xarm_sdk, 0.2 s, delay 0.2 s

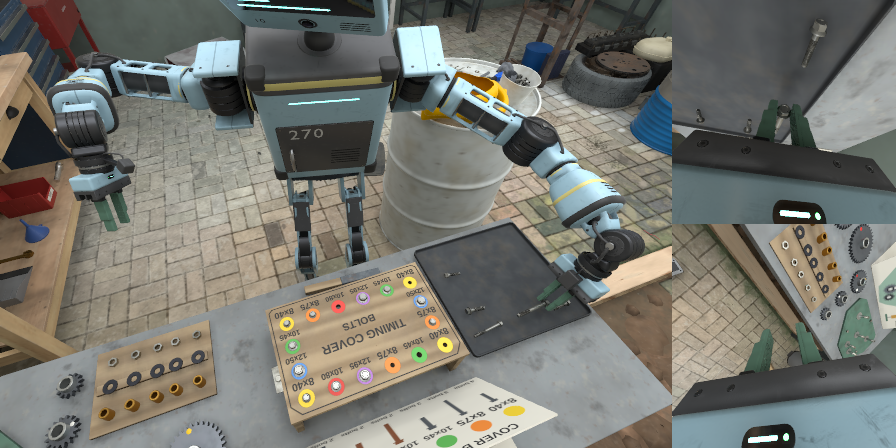R 344 -497 267, 43 0 -90, 89 -16 42, 33. L 550 515 58, 13 -39 -91, 96 28 1, 19. Base. Camera 886 -35 838, -64 5 -77, 10 99 -2
right.set_servo_cartesian([344.1, -497.5, 266.7, 155.1, -4.1, 81.7])
right.set_gripper_position(254)
left.set_servo_cartesian([550.4, 515.2, 57.6, 179.2, 24.2, 106.1])
left.set_gripper_position(146)
base.move(0.0, 0.0, 0.0)

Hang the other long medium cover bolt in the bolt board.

right.set_servo_cartesian([343.8, -497.8, 266.6, 155.1, -4.1, 81.6])
left.set_servo_cartesian([549.3, 480.6, 144.1, 171.2, 15.0, 93.6])
left.set_gripper_position(0)
